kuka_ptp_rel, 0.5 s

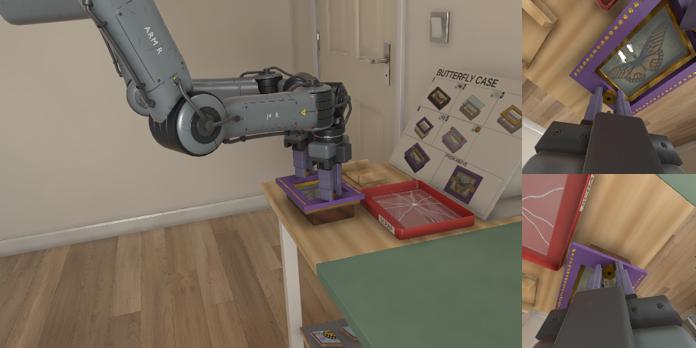R joints 14 -7 -26 73 -21 -89 101, 454 -9 68, 0 0 -100, -80 -59 0, 25. L joints 6 -1 -8 86 -26 -92 -19, 450 148 68, 0 0 -100, -80 -59 0, 25. Torso joints 651. Base. Camera 90 -893 474, 21 91 -35, 96 -26 -9

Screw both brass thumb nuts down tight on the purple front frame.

R: PTP_REL {A1 -1.31, A2 -0.83, A3 -3.28, A4 0.98, A5 23.23, A6 -0.31, A7 23.93}
R: GRIP(0.0)
L: PTP_REL {A1 2.44, A2 -0.03, A3 3.25, A4 -2.94, A5 -20.63, A6 0.46, A7 -26.26}
L: GRIP(0.0)
